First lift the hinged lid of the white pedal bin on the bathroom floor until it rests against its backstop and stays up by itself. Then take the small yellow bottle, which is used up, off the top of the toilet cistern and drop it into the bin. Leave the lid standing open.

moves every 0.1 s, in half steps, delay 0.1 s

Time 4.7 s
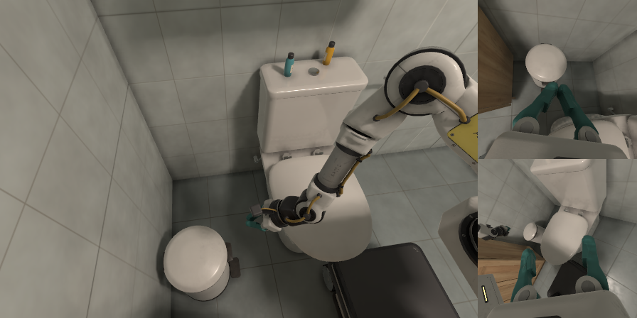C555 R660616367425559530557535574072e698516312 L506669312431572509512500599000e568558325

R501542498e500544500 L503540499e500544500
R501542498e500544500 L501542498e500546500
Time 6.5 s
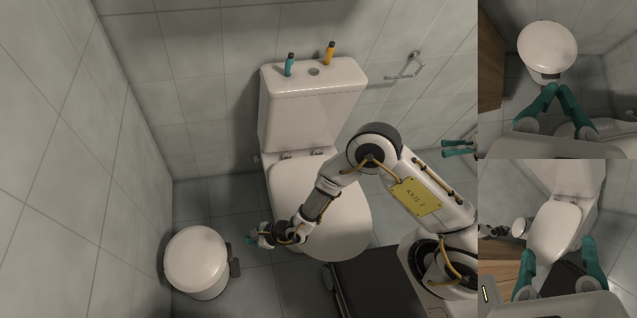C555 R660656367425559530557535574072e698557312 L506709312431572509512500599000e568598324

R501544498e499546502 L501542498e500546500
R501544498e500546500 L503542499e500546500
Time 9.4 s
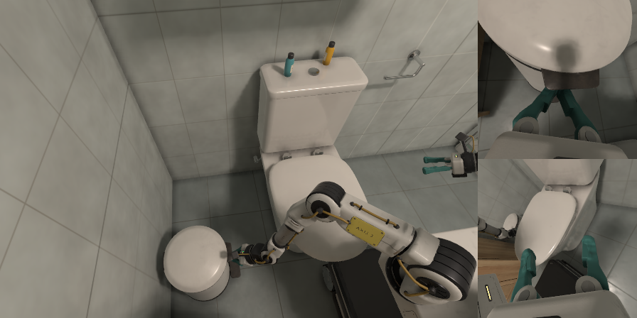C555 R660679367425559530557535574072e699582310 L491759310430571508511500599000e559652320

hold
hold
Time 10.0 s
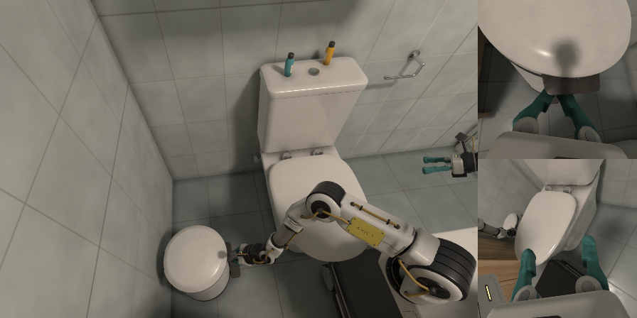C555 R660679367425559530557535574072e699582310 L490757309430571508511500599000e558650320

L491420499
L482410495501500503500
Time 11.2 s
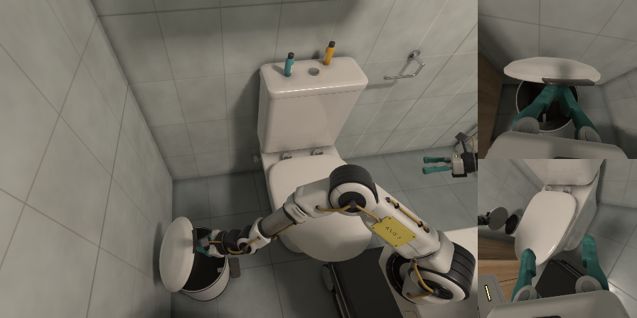C555 R660679367425559530557535574072e699581310 L463703305417556507508500600000e560617311

L408442484501500517500e472526473
L410452485500498519500e470538473
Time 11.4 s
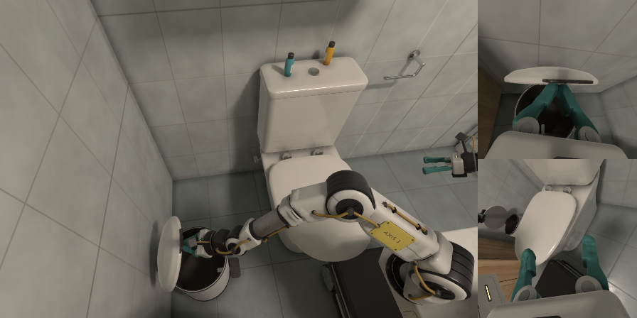C555 R660679367425559530557535574072e699581310 L454697304414551507508500600000e558618308

L417464485501498517500e470544473
L423474486502500516500
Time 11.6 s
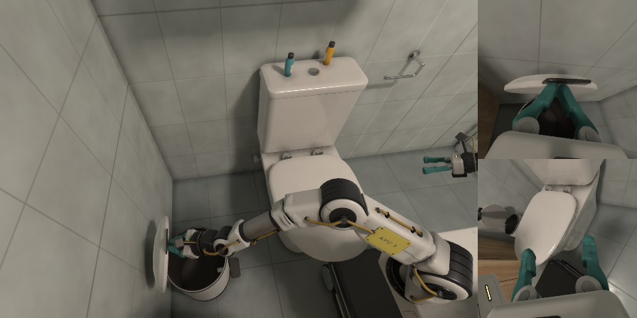C555 R660679367425559530557535574072e699582310 L444693302411545506507500600000e555622305

L432482487501500513500
L438488489501500510500
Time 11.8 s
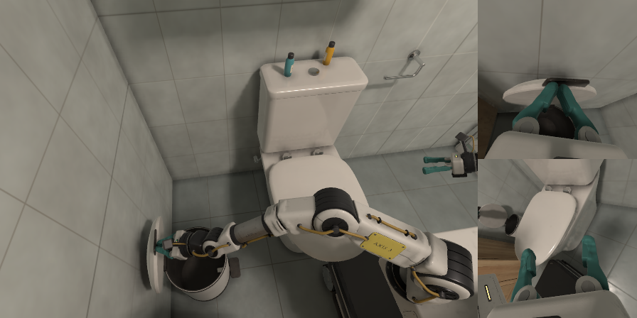C555 R660679367425559530557535574072e699581310 L436690301409541506507500600000e551627302

L449492491502500508500
L459494493
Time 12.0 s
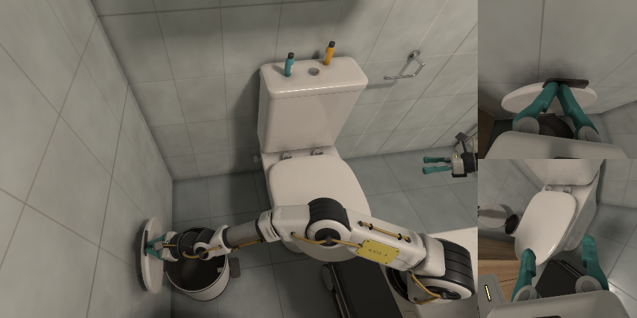C555 R660679367425559530557535574072e699581310 L430689300408539506507500600000e549633299

L474498495
L485498497
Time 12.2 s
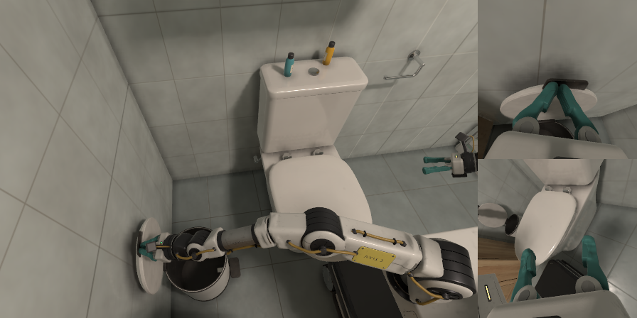C555 R660679367425559530557535574072e699581310 L426689299407537506507500600000e547638295

L494498498
hold
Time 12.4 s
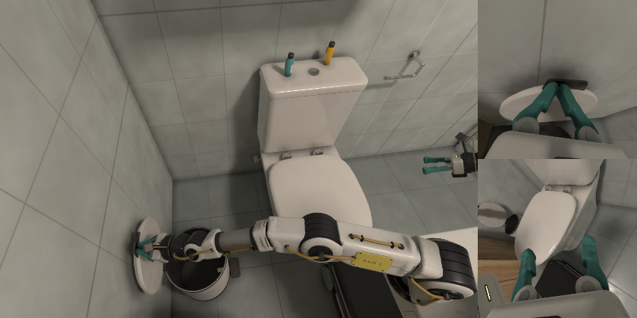C555 R660679367425559530557535574072e699581310 L425689299407537507507500600000e546641293

hold
hold
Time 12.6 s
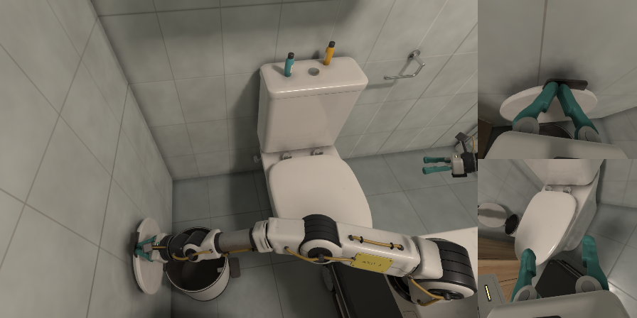C555 R660679367425559530557535574072e699581310 L424689299407537507507500600000e546641292

hold
hold
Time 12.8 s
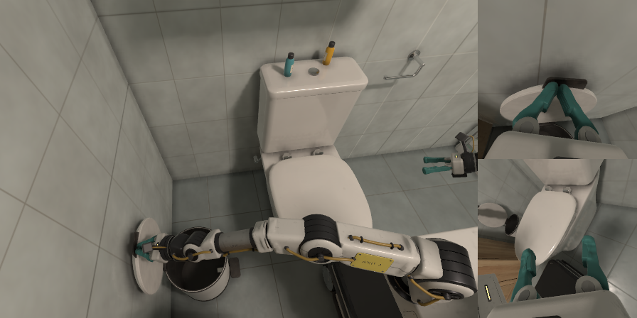C555 R660679367425559530557535574072e699581310 L424689299407537507507500600000e546641292

hold
L503498499
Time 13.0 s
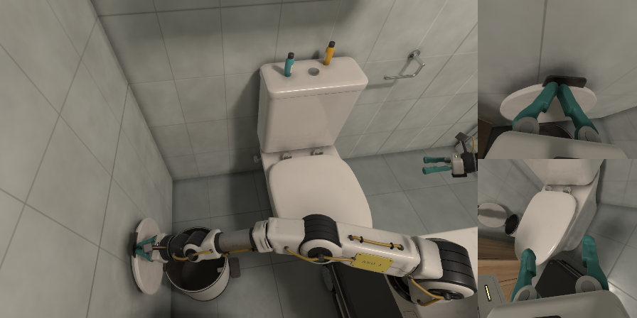C555 R660679367425559530557535574072e699581310 L424689299407537507507500600000e546641292

hold
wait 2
L500498500
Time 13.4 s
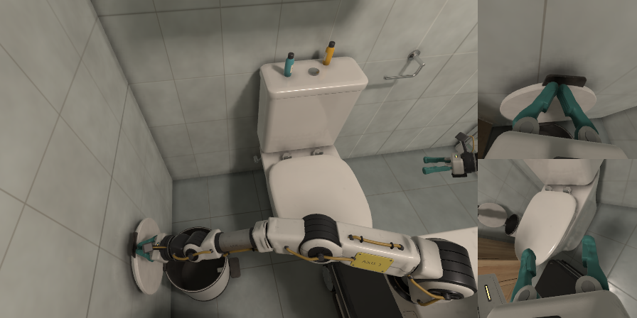C555 R660679367425559530557535574072e699581310 L425689299407537507507500600000e546641293

L497498501
L494498498
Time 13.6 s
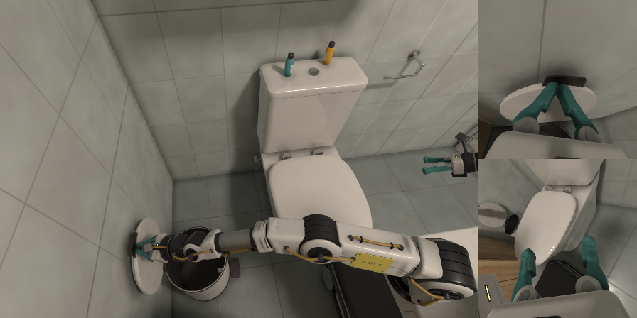C555 R660679367425559530557535574072e699581310 L424689299407537507507500600000e546642292

L494498498
L494498498
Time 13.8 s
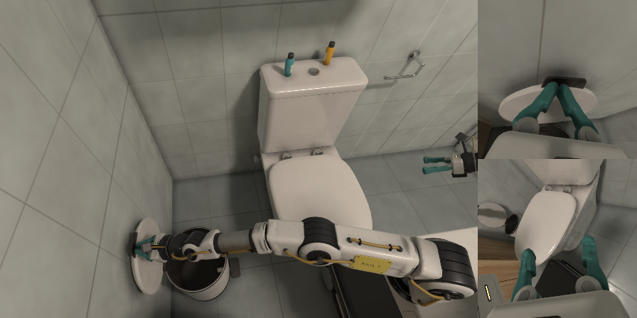C555 R660679367425559530557535574072e699581310 L423689299407537507507500600000e545643292

L496498500
L497498498
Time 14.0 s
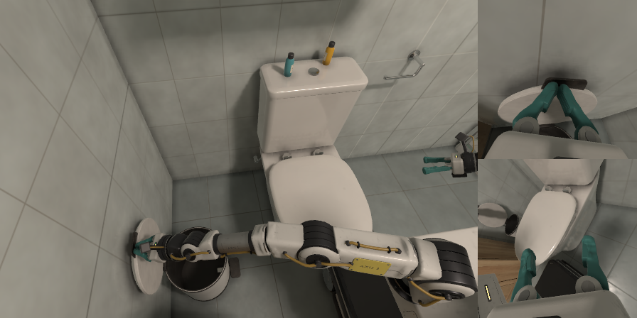C555 R660679367425559530557535574072e699581310 L423689299407537507507500600000e545645290

L503498499
hold
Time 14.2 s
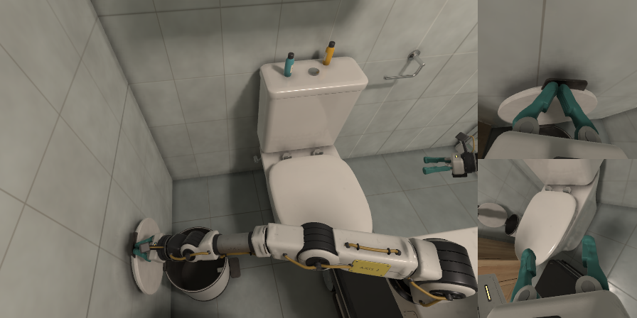C555 R660679367425559530557535574072e699581310 L423689299407537507507500600000e545646290

hold
hold
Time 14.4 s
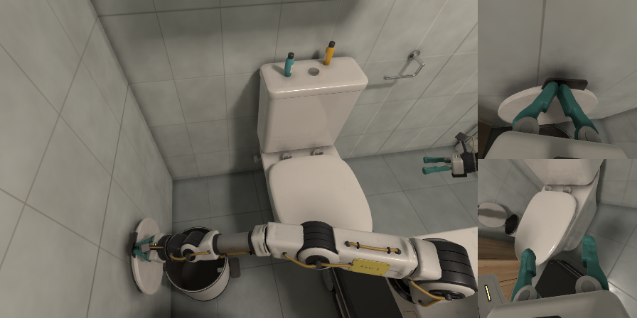C555 R660679367425559530557535574072e699581310 L423689299407537507507500600000e545646290

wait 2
L513488501499502497540
L530478505499504494540
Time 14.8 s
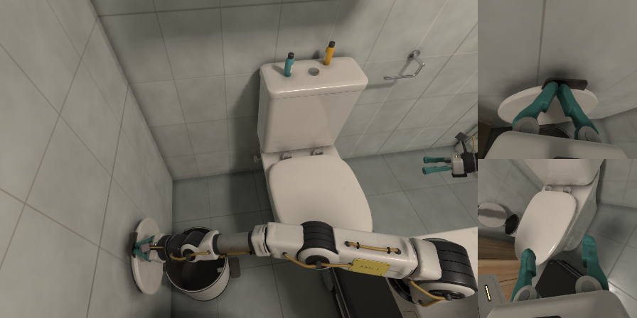C555 R660679367425559530557535574072e699581310 L423689299408537507507500600000e545645290

L556460512498504492540
L578450519498504489540
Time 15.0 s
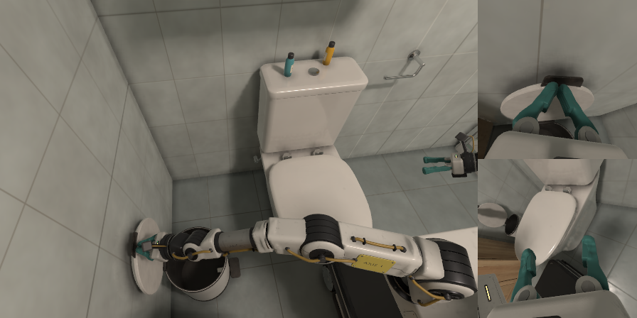C555 R660679367425559530557535574072e699581310 L426687300408539508509500600001e546639292

L591442532499506487540
L592442545499508487528
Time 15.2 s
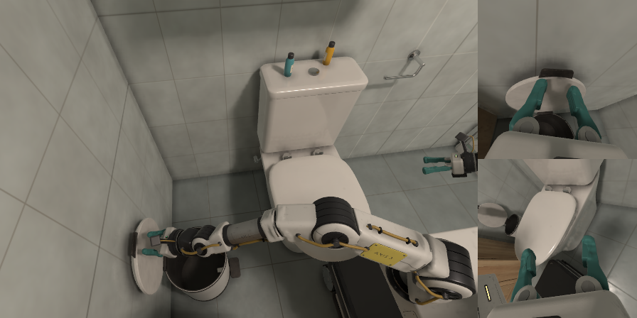C555 R660679367425559530557535574072e699581310 L435681302410543509510501599045e550626296

L589446557498514489500
L587446568497520491500
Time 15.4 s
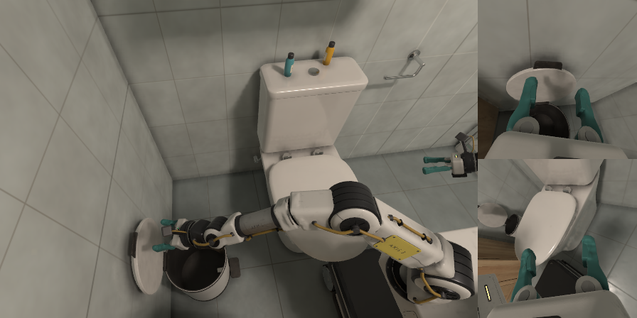C555 R660679367425559530557535574072e699581310 L444676307412546512514501599059e556614299

L585448574497520493500
L585448579499520494500
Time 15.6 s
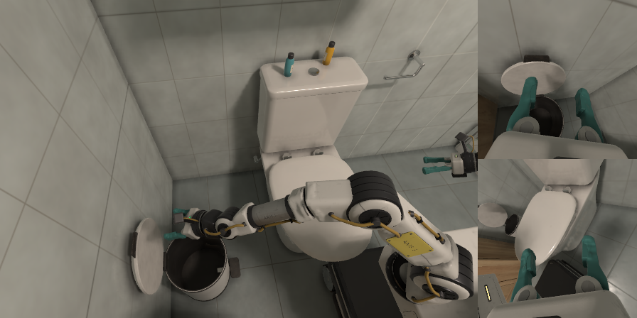C555 R660679367425559530557535574072e699581310 L453671314414548518521501598059e562606300

L582450579499518494500
L581448578499516494500
